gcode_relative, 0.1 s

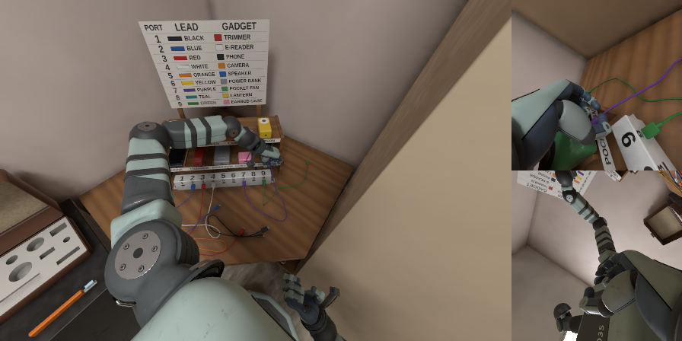R 229 8 1012, 12 1 99, -20 98 1, 14, tips 15 21 91, 14 58 92, 6 36 62, -9 34 55. L 540 322 906, 8 -1 -100, -77 63 -7, 3, tips 15 -27 91, 15 -49 92, 6 -36 62, -9 -34 58. Base. Head 40 49. Camera 109 51 1468, 50 42 -76, 64 -77 0

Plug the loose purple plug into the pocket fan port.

T1 G91 G1 X0.0 Y0.0 Z0.0 A0.0 B0.0 C0.0 S14.0
T2 G91 G1 X0.0 Y0.0 Z0.0 A0.0 B0.0 C0.0 S0.0
T2 M100 (ring) -0.1 -0.1 -1.3
